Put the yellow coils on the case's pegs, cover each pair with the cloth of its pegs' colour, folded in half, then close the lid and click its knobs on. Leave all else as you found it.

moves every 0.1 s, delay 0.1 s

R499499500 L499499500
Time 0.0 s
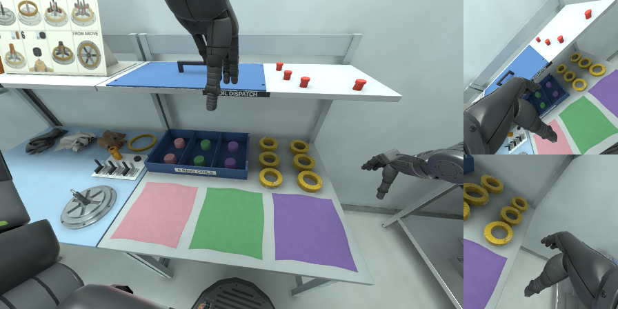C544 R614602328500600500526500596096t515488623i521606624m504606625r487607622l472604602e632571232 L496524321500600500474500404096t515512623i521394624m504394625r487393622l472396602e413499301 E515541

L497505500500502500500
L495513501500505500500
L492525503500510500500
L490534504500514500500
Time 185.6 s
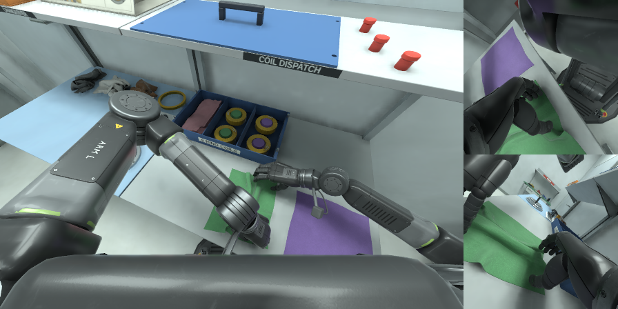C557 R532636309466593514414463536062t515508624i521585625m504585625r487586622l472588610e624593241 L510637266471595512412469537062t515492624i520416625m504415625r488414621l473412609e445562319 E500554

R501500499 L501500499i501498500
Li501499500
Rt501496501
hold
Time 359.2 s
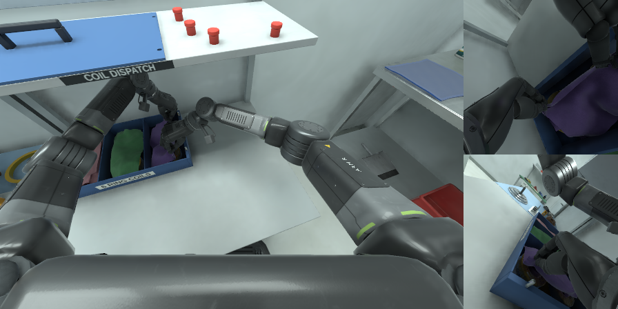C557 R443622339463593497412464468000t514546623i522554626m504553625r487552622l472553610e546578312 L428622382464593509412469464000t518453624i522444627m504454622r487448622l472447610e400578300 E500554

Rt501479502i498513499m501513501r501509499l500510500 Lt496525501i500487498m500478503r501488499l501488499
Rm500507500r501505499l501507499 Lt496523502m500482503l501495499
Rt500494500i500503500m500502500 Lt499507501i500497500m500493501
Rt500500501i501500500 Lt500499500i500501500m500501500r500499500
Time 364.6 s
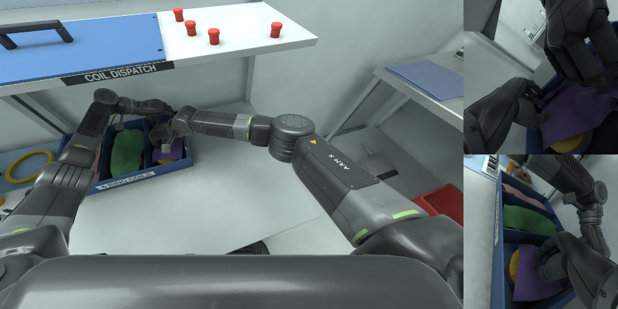C557 R432628345483599505406483528012t515533624i521560626m504560625r488561622l473563609e536573312 L427626381524594525408530475034t515473624i521415625m504434625r488433621l472432609e397590290 E500554

hold
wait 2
R501500499
hold
R501501499
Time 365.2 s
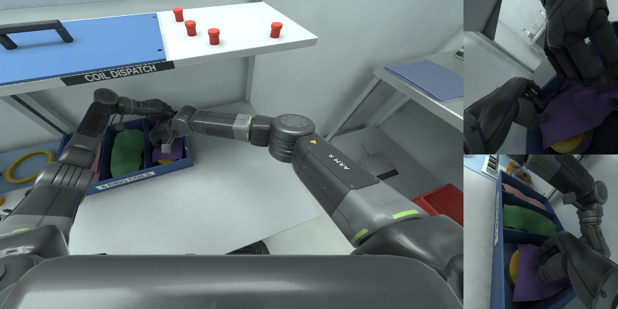C557 R432628345483599505406483528012t515533624i521560626m504560625r488561622l473563609e536573312 L427626381524594525408530475034t515473624i521415625m504434625r488433621l472432609e396590290 E500554

hold
hold
R501499498
hold
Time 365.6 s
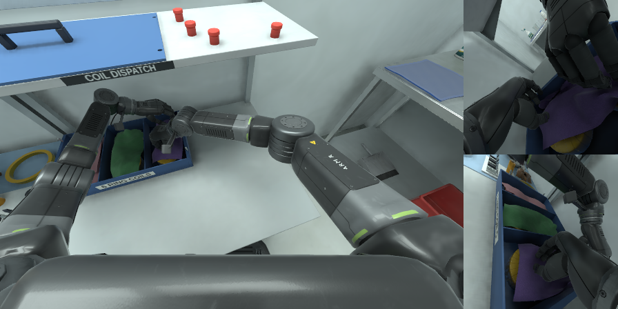C557 R432628345483599505406483528012t515533624i521560626m504560625r488561622l473563609e536573312 L427626381524594525408530475034t515473624i521415625m504434625r488433621l472432609e397590290 E500554

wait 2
R502499498
R502499496
R503499494
R503499493
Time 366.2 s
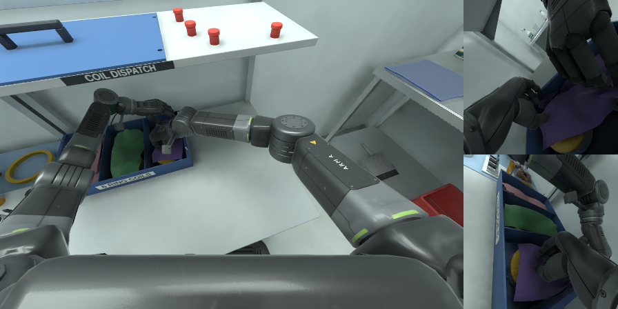C557 R432628344483599505406483528012t515534624i521560626m504560625r488561622l473563609e537573312 L427626381524594525408530475034t515473624i521415625m504434625r488433621l472432609e397590290 E500554

R503499493
R503499492t500499501
R503499493
R503499493
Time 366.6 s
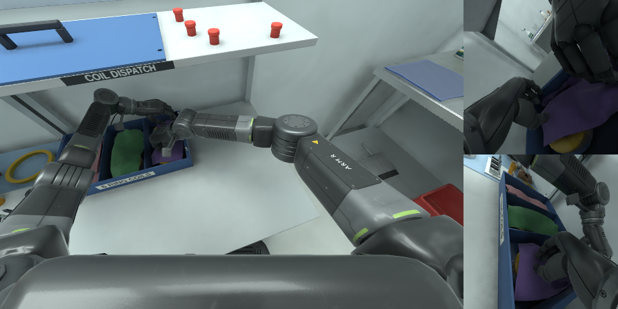C557 R433628342483598505406483528011t515534624i521560626m504560625r488561622l473563609e539574312 L427626381524594525408530475034t515473624i521415625m504434625r488433621l472432609e397590290 E500554

R503499494t501499500
R503499495
R502499497
Rt501498500
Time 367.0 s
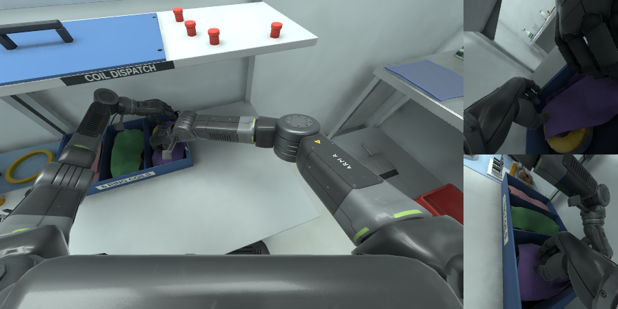C557 R434628340483599505406483528012t515534624i521560626m504560625r488561622l473563609e540574312 L427626381524594525408530475034t515473624i521415625m504434625r488433621l472432609e396590290 E500554

hold
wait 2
Rt500500501
Li500503500
Rt499500500 Li500517500
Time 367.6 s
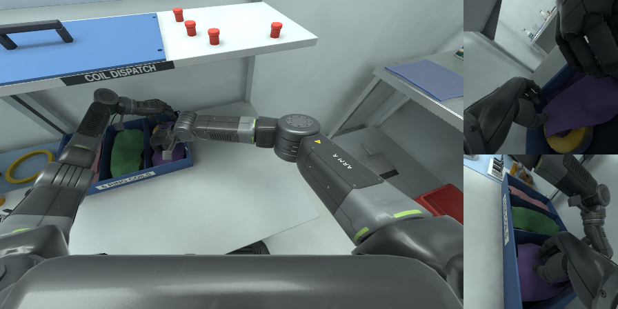C557 R434628340483599505406483528013t516533625i521560626m504560625r488561622l473563609e540574312 L427626381524594525408530475033t515473624i521415625m504434625r488433621l472432609e396590290 E500554

Rt499500500
Li500515500
hold
Li500503500
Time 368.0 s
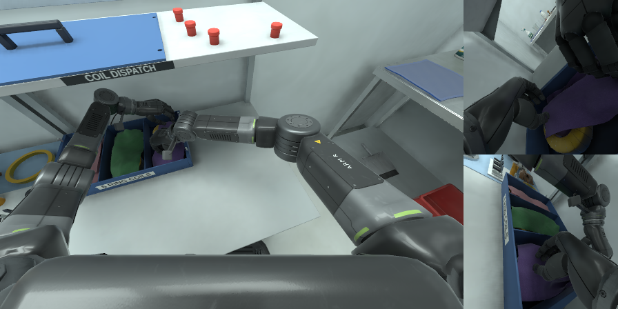C557 R434628340483599505406483528013t515533625i521560626m504560625r488561622l473563609e540574312 L427626381524594525408530475024t515473624i521433626m504434625r488433621l472432609e397590290 E500554

hold
R501499499t499500499
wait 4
Rt500500501
L502499498499500499500
L503499496495500498500
L505499493493500498500
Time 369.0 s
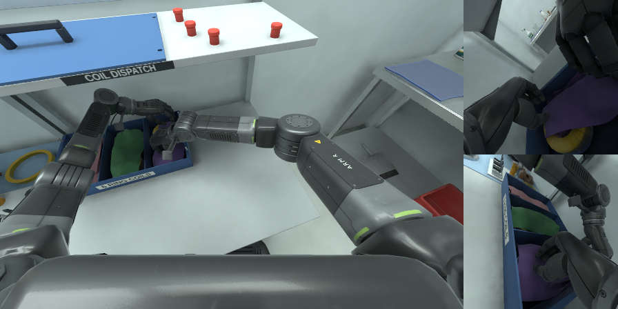C557 R434628340483599505406483528012t515533625i521560626m504560625r488561622l473563609e540574312 L428626381525594524408531475024t515473624i521434626m504434625r488433621l472432609e397590290 E500554

Rt501500500 L507499491
L508500490
L506501492
Rt500500499 L503501495
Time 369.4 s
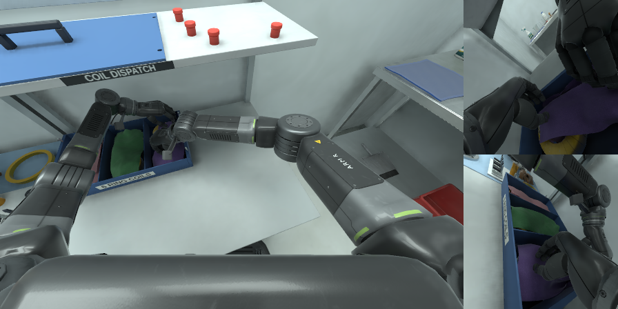C557 R434628340483599505406483528012t515533625i521560626m504560625r488561622l473563609e540574312 L430627378526595519409530473024t515473624i521434626m504434625r488433621l472432609e396591289 E500554

hold
L501500499
hold
hold
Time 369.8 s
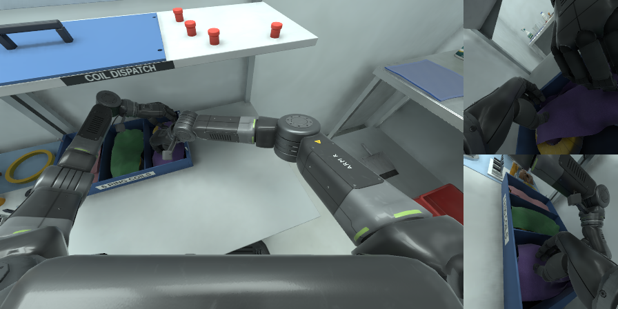C557 R434628340484599505406483528012t515533624i521560626m504560625r488561622l473563609e540574312 L430627377526595519409531473024t515473624i521434626m504434625r488433621l472432609e396591288 E500554

Rt500500501 L501499499
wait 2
L500498499
L498498498
L495498498
L493499497
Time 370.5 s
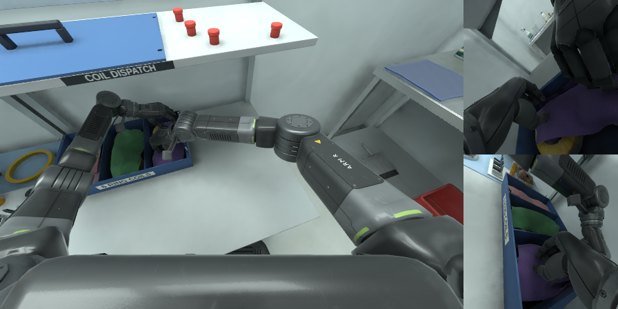C557 R434628340483599505406483528012t515533625i521560626m504560625r488561622l473563609e540574312 L429627377526595519409531473024t515473624i521434626m504434625r488433621l472432609e396591288 E500554

Rt500500499 L492499497
L492499497
L491498497
L491498497
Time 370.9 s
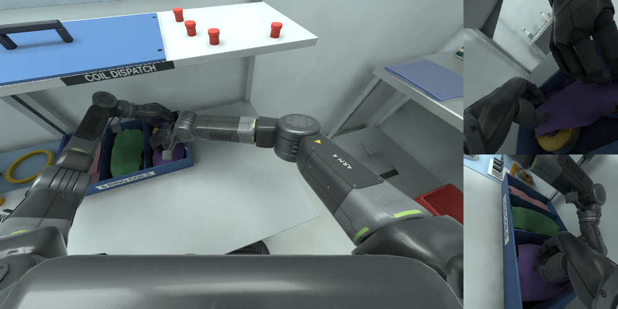C557 R434628340484599505406483528012t515534624i521560626m504560625r488561622l473563609e540574312 L426628376526595519409531474024t515473624i521434626m504434625r488433621l472432609e395591288 E500554

Rt500500501 L492498498
L493499498
L494499498e496496500
L495499497
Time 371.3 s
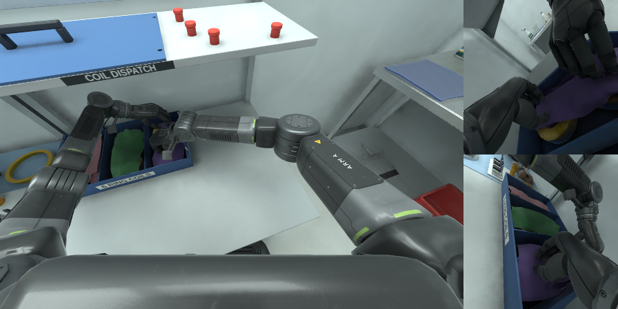C557 R434628340483599505406483528012t515534625i521560626m504560625r488561622l473563609e540574312 L423628376526595519409531473024t515472624i521434626m504434625r488433621l472432609e393590287 E500554

hold
L499498498
hold
Rt500499499
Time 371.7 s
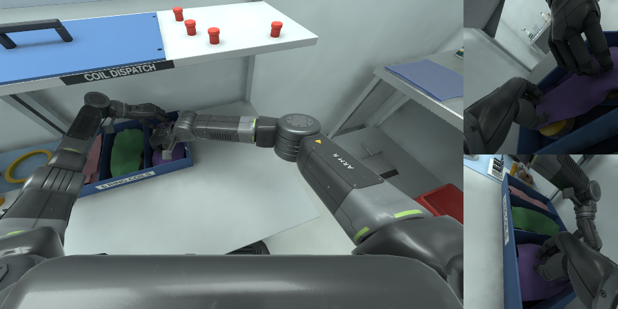C557 R434628340484599505406483528012t515534625i521560626m504560625r488561622l473563609e540573312 L421627375526595519409531473024t515472624i521434626m504434625r488433621l472432609e393589287 E500554

hold
L502498499
R501497499 L503496500
R501495499t500500501 L505494500
R501493499 L511494502
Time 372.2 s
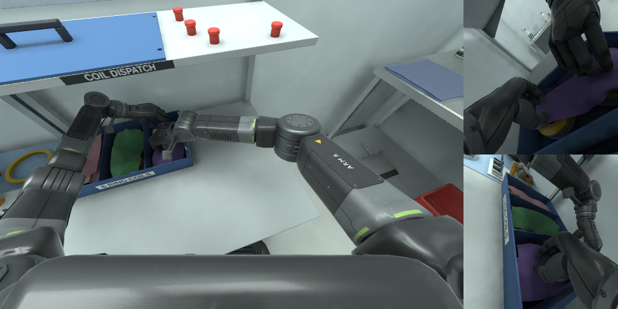C557 R434628340484599505406483528012t515533624i521560626m504560625r488561622l473563609e540573313 L422627376526595519409531473024t515472624i521434626m504434625r488433621l472432609e393589287 E500554

R501493499 L517496502
R501492499 L521498502
R501491499 L519499501
R501491499 L512501501
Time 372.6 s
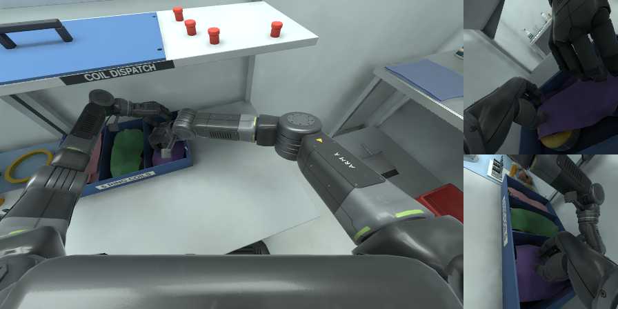C557 R434625340483598505406483528012t515533625i521560626m504560625r488561622l473563609e540572313 L428626377526595519409530473024t515472624i521434626m504434625r488433621l472432609e394590288 E500554

R501492499 L506503500
R501494499 L502504499
R501495498 L501502499
hold
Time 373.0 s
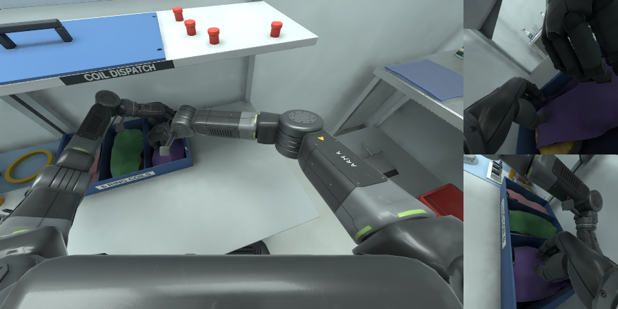C557 R434623340483599505406483528012t515533625i521560626m504560625r488561622l473563609e540571313 L430627377526595519409531473024t515472624i521434626m504434625r488433621l472432609e395591288 E500554

hold
L501499499
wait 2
L500499499
L498499499
L496499498
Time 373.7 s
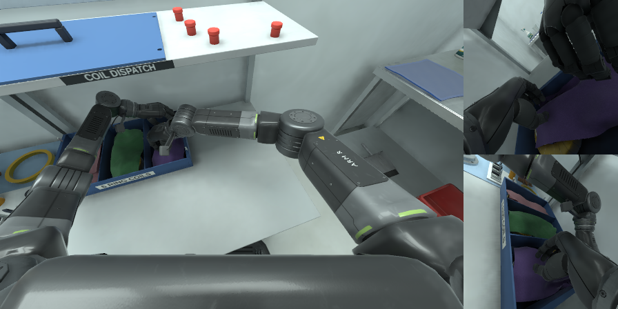C557 R434623340483599505406483528012t515533625i521560626m504560625r488561622l473563609e541571313 L429628377526595519409531473023t515471624i521434626m504434625r488433621l472432609e395591288 E500554

L494499498
L494499498
L493499498
L493499498
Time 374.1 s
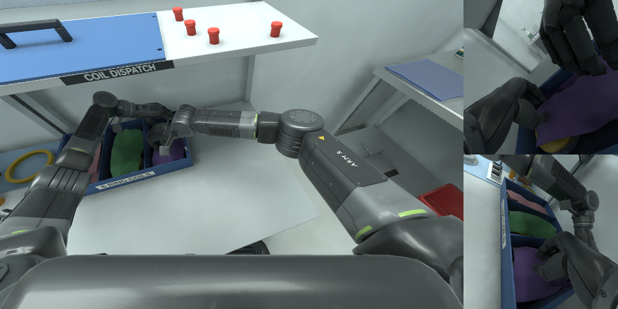C557 R434623340483599505406483528012t515533625i521560626m504560625r488561622l473563609e541571313 L427628377526595519409531473022t515471624i521434626m504434625r488433621l472432609e395591288 E500554

L492499497
L493499497
L493499498
L494499498
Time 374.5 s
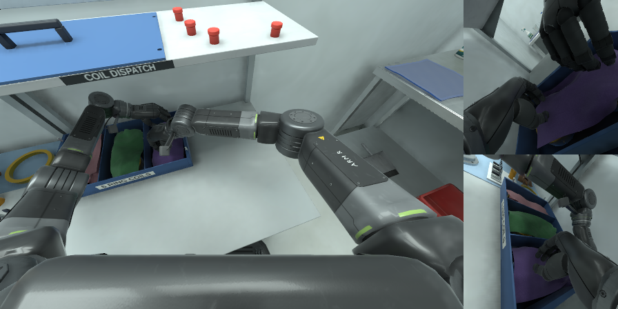C557 R434623340483599505406483528012t515533625i521560626m504560625r488561622l473563609e541571313 L424628376526595519409531473022t515471624i521434626m504434625r488433621l472432609e394590287 E500554

L495499498
L497499498
hold
hold
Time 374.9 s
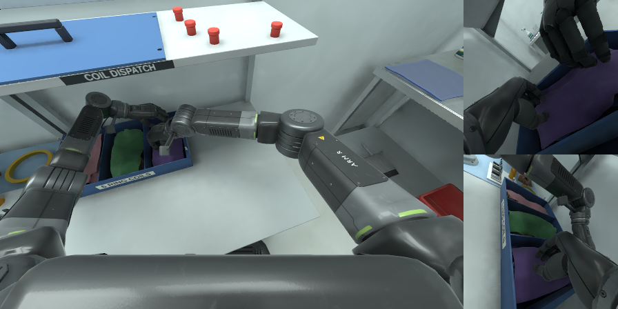C557 R434623340483599505406483528012t515533625i521560626m504560625r488561622l473563609e541571313 L422628376526595519409531473022t515471624i521434626m504434625r488433621l472432609e393590287 E500554

hold
R503494498 L500495499
R505488497e504491503 L500490499
R509480495 L500484499
R515477493 L501480498
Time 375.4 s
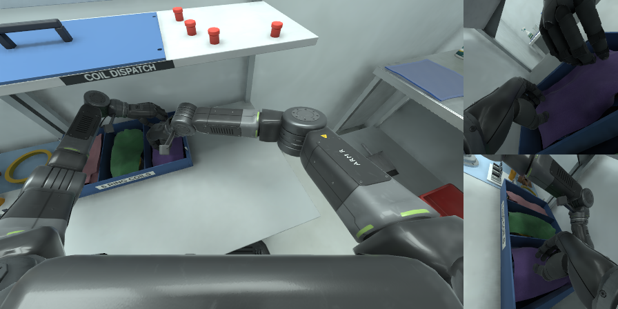C557 R435619339483598505406483528012t515533625i521560626m504560625r488561622l473563609e543568314 L422625376526595519409531473023t515472624i521434626m504434625r488433621l472432609e393589287 E500554

R526477492500501500500 L501474497500499500500
R536480492500502500500 L503470495499498500500
R544485493500503500500 L509471490499497500500
R547490494500503500500e544493501 L515477485499497500500
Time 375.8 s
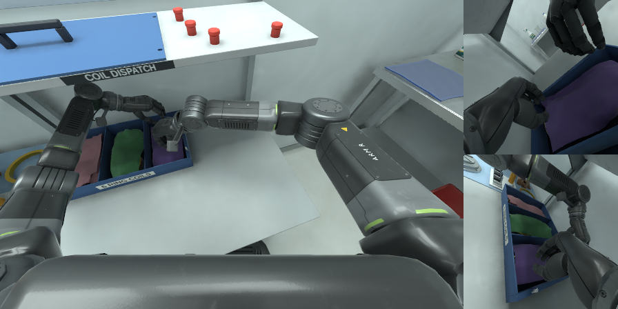C557 R447612336483598506406482530012t515533625i521560626m504560625r488561622l473563609e556565316 L422615374525595519409530471024t515472624i521434626m504434625r488433621l472432609e389587285 E500554

R548493494500503500500 L522486481499495500500e486502481
R548494494500503500500 L525493480498493500500
R548494494500503500500 L527497479498493500500
R548495495499504500500 L527497479498494500500
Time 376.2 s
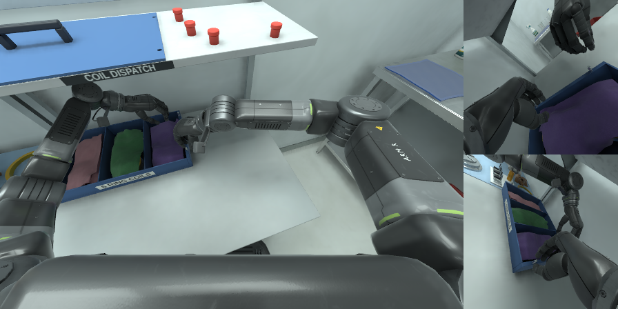C557 R466609334483598507408482534012t515533625i521560626m504560625r488561622l473563609e575563314 L431612367523595519412529463024t515472624i521434626m504434625r488433621l472432609e384588278 E500554

R548494495499504500500 L527497479499494500500
R548495495500505500500 L527498479499494500500
R548495495500505500500 L527498480499494500500
R548496495500505500500e542493479 L526498480498495500500
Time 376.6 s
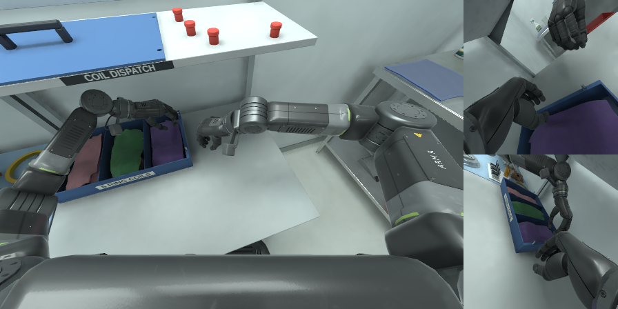C557 R482608333483598508410482539012t515533625i521560626m504560625r488561622l473563609e588563310 L440611360522596519415528456024t515472624i521434626m504434625r488433621l472432609e381589273 E500554

R548496496500504500500 L526498480498495500500
R548496496500504500500 L527498479498494501500
R548495496500505500500 L527497479499494501500
R548495495500505500500 L528497479499494500500
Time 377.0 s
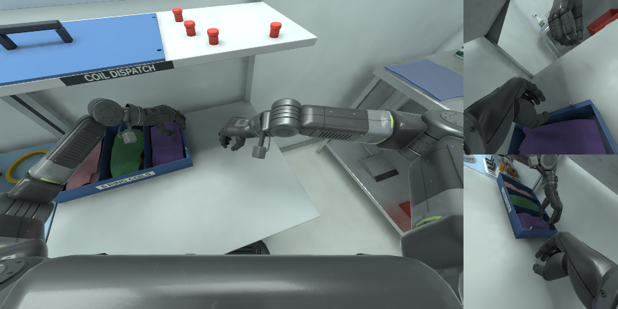C557 R503606331483598509413481546012t515533625i521560626m504560625r488561622l473563609e608560297 L451611351519596519419526448024t515472624i521434626m504434625r488433621l472432609e380589269 E500554

R548495495500505500500 L528497480498494500500
R548495495500505500500 L528496481498494500500
R548495495500505500500 L528495483498494501500
R547496496500505500500e530488459 L529495484498494500500
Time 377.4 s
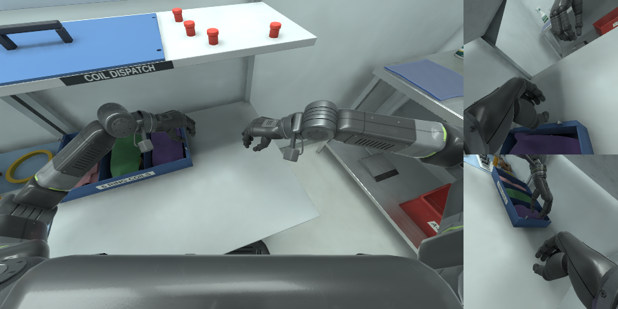C557 R522604329484598511417481552012t515533625i521560626m504560625r488561622l473563609e622558282 L461610344517597518423524441024t515472624i521434626m504434625r488433621l472432609e381592270 E500554

R547496497500505500500 L529494485498494500500
R547496497500505500500 L529494485498494500500
R547496497500505500500 L529493485499494501500
R547496497500505500500 L529494485499494501500
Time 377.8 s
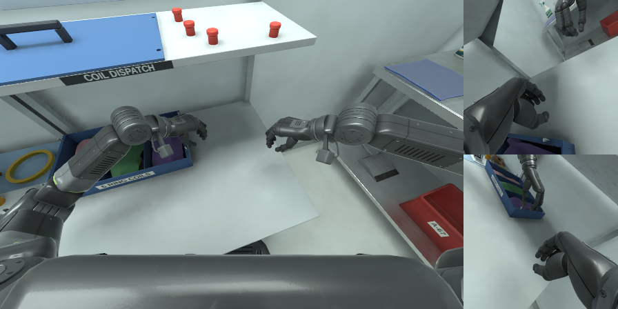C557 R540603328484598512420480557012t515533625i521560626m504560625r488561622l473563609e631554265 L473607338515597517428523434024t515472624i521434626m504434625r488433621l472432609e387596275 E500554

R548496498500505500500 L529494485498494501500
R547496498500505500500 L528494486498494500500
R547496499500505500500 L528493486498494500500
R546496498500505500500 L528494485498494500500
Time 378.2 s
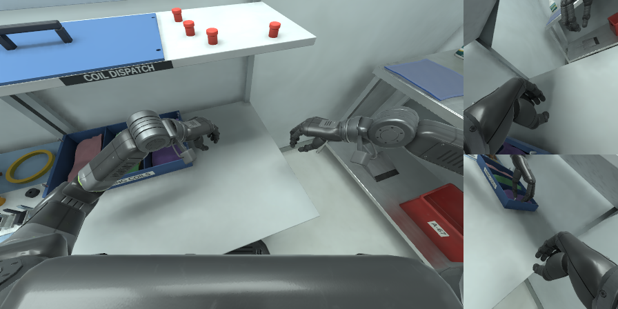C557 R559602327485598513425480563012t515533625i521560626m504560625r488561622l473563609e635551248 L484605332513598516434521428024t515472624i521434626m504434625r488433621l472432609e397601282 E500554

R547496498500505500500 L528494485498494501500
R546495498500505500500 L528495485499494501500
R540496499500505500500 L524495488499494501500
R531497499500504500500 L518496490499495500500
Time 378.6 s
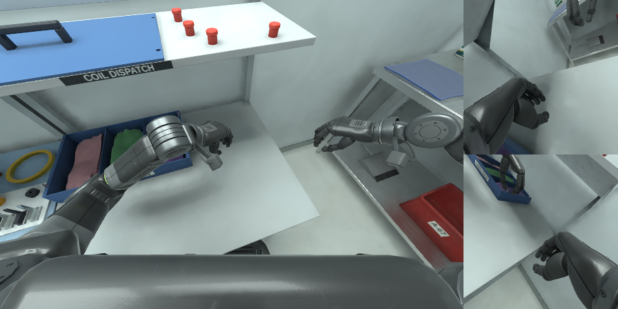C557 R577600326485598515429479568012t515533625i521560626m504560625r488561622l473563609e636549236 L495603327511598515440518422024t515472624i521434626m504434625r488433621l472432609e410604289 E500554

R521498499 L512497494499497500500
R514498500500502500500 L509497495499498500500
R508498500
L501499499
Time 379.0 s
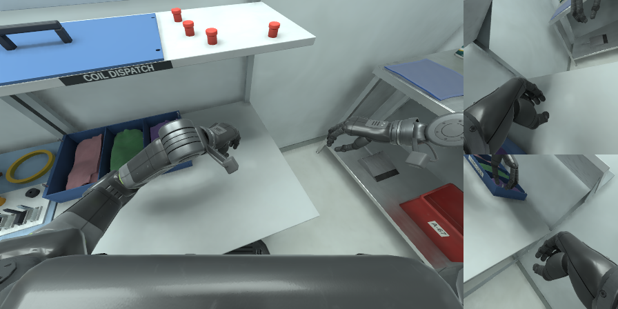C557 R584600326485598515432479570012t515533625i521560626m504560625r488561622l473563609e636548232 L499602324510598514443517420024t515472624i521434626m504434625r488433621l472432609e416605291 E500554

hold
hold
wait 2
R498500501 L499500501
R497500501 L498501501
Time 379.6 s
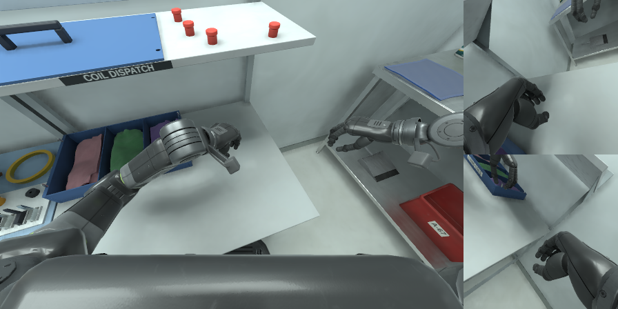C557 R584600326485598515432479570012t515533625i521560626m504560625r488561622l473563609e636548232 L499602324510598514443517420024t515472624i521434626m504434625r488433621l472432609e416605291 E500554

R497500501
hold
hold
hold
B499502502
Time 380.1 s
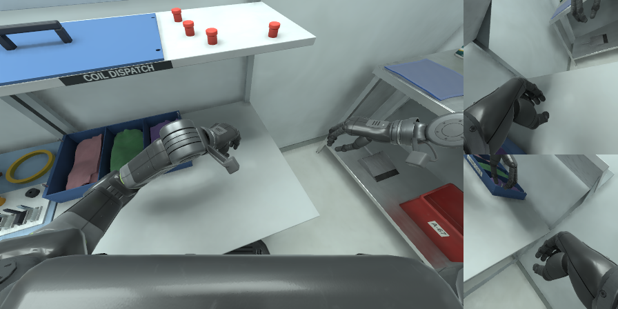C557 R584600326485598515432479570012t515533625i521560626m504560625r488561622l473563609e636548233 L499603325510598514443517420024t515472624i521434626m504434625r488433621l472432609e415605291 E500554

B496509511
B490522525
B483536541
B477547553
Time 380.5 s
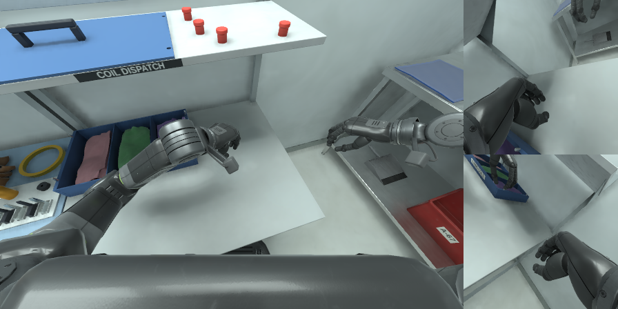C557 R582601326484598515432479570012t515533625i521560626m504560625r488561622l473563609e633548232 L497603324509599514443517420024t515472624i521434626m504434625r488433621l472432609e412605290 E500554

B473553561
R498498498500500499500 B472554562
B474551560
B477546554
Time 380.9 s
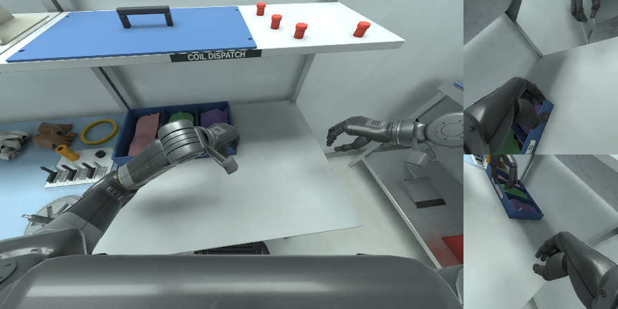C557 R584600326486598515431479570012t515533625i521560626m504560625r488561622l473563609e640548231 L499603324511598514443518420024t515472624i521434626m504434625r488433621l472432609e420605294 E500554

B482536543
B489523527
hold
hold
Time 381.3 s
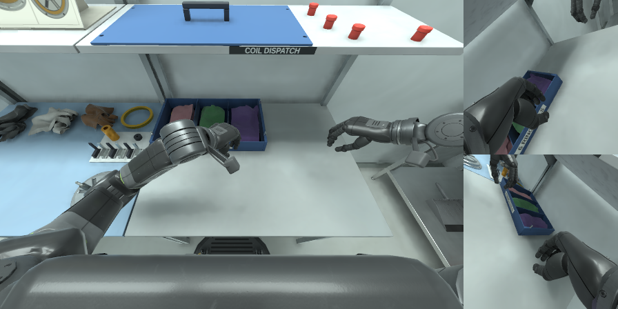C557 R585599327486598515431480570012t515533625i521560626m504560625r488561622l473563609e638548233 L500603325511598514443518420024t515472624i521434626m504434625r488433621l472432609e418605292 E500554

hold
hold
hold
hold
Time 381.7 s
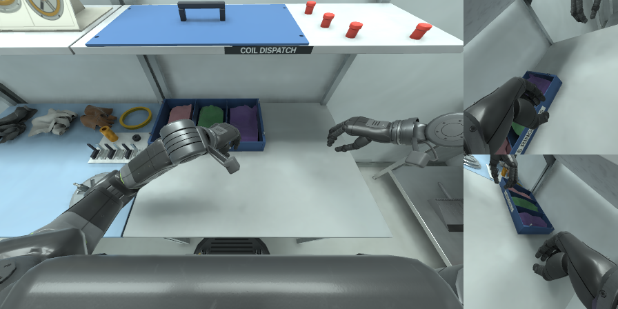C557 R583600326485598515432479570012t515533625i521560626m504560625r488561622l473563609e635548232 L498603324510599514443517420024t515472624i521434626m504434625r488433621l472432609e415605291 E500554

hold
hold
hold
hold
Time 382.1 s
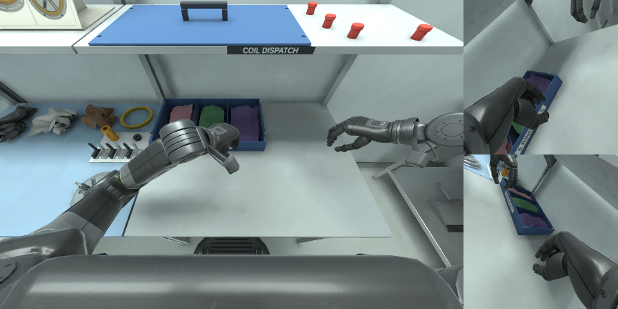C557 R584600326486598515431479570012t515533625i521560626m504560625r488561622l473563609e636548233 L499603325510598514443517420024t515472624i521434626m504434625r488433621l472432609e415605291 E500554

hold
L498490499500498500500
L499479498499496500500
L500465496498493501500
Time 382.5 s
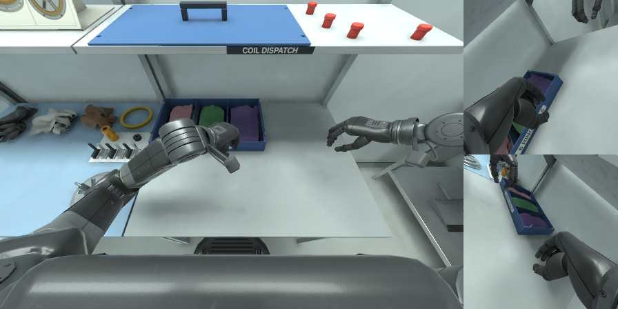C557 R584600326486598515431479570012t515533625i521560626m504560625r488561622l473563609e636548233 L499599324510599514445517418024t515472624i521434626m504434625r488433621l472432609e418604293 E500554

L501456495498491501500e522465538
L501450494498490501500e515446545
L499450495498490501500e509433542
L498450495497489501500e505424536
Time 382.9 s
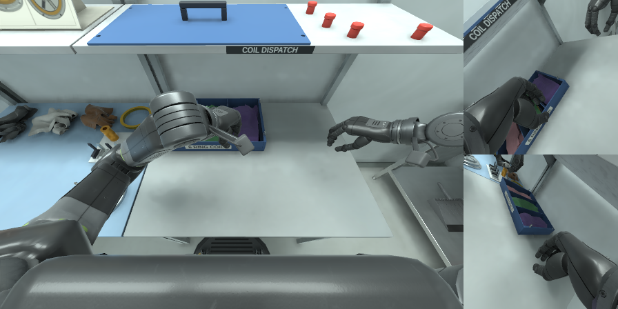C557 R584600326486598515431479570012t515533625i521560626m504560625r488561622l473563609e636548233 L499581322507599512456514411024t515472624i521434626m504434625r488433621l472432609e424586308 E500554

L499450494497489501500e500415529
L498450495497489501500e496413520
L497449496497490501500e496417510
L495449497497490501500e497426502
